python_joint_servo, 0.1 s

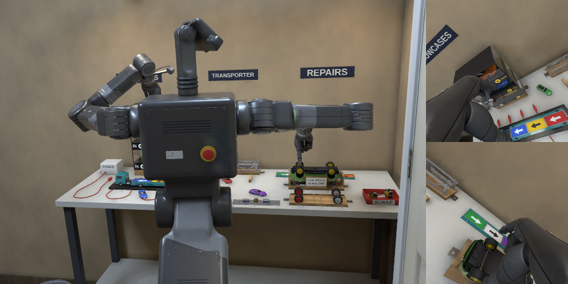R joints 68 80 -80 109 55 -51 48, 462 -416 128, 0 0 -100, 99 -13 0, 71, tips 15 -12 123, 15 105 124, 7 43 74, -9 41 66, -21 39 59. L joints 83 43 -49 112 63 -107 53, 475 194 365, 0 0 -100, -100 0 0, 96, tips 15 12 123, 21 -106 124, 4 -106 125, -13 -107 122, -28 -104 102. Torso joints 328. Base. Camera -1241 -144 669, 96 6 -26, 5 -100 -5
right.servo_j([1.194, 1.402, -1.402, 1.899, 0.961, -0.888, 0.841])
right.gripper.move(0.071)
right.move_thumb(0.015, -0.012, 0.123)
right.move_index(0.015, 0.105, 0.124)
right.move_middle(0.007, 0.043, 0.074)
right.move_ring(-0.009, 0.041, 0.066)
right.move_little(-0.021, 0.039, 0.059)
left.servo_j([1.451, 0.747, -0.863, 1.951, 1.091, -1.859, 0.933])
left.gripper.move(0.096)
left.move_thumb(0.015, 0.012, 0.123)
left.move_index(0.021, -0.106, 0.124)
left.move_middle(0.004, -0.106, 0.125)
left.move_ring(-0.013, -0.107, 0.122)
left.move_little(-0.028, -0.104, 0.102)
torso.move(0.328)
base.move(0.000, 0.000, 0.000)

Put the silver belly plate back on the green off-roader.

right.servo_j([1.190, 1.430, -1.404, 1.910, 1.044, -0.824, 0.683])
right.gripper.move(0.056)
right.move_thumb(0.015, -0.001, 0.124)
right.move_index(0.015, 0.094, 0.125)
right.move_ring(-0.010, 0.040, 0.065)
